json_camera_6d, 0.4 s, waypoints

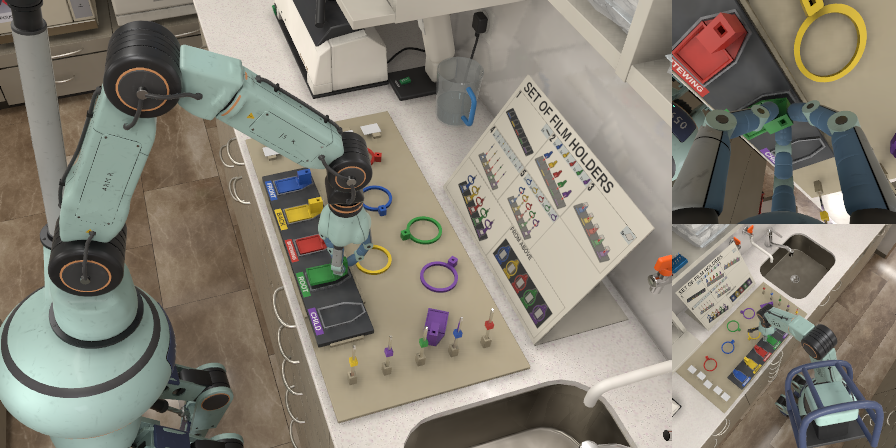R 13 70 1327, -2 68 74, 70 54 -47, 12, tips 0 -15 146, 11 6 145, -12 6 146. Base. Camera 1086, -1 -68 -74
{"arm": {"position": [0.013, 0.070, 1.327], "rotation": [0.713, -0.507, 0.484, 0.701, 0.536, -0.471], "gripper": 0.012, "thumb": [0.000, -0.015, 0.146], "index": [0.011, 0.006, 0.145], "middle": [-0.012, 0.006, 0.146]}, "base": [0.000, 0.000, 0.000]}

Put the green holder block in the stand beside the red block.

{"arm": {"position": [0.017, 0.077, 1.335], "rotation": [0.697, -0.532, 0.480, 0.717, 0.532, -0.450], "gripper": 0.000, "thumb": [0.000, -0.003, 0.140], "index": [0.003, 0.000, 0.141], "middle": [-0.002, -0.004, 0.139]}, "base": [0.000, 0.000, 0.000]}
